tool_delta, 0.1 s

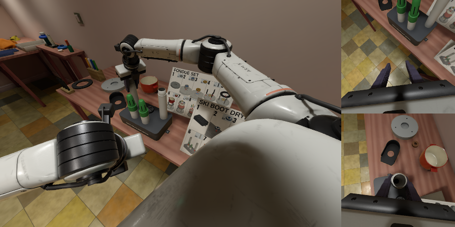R -221 358 566, -28 90 33, 76 0 65, 41. L -147 375 176, -16 91 39, 93 0 37, 54. Base. Head -42 45. Camera 547, 0 71 71, 100 0 0

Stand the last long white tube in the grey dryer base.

R500501502500499500520 L501500501500500500500 B500500500 E500500
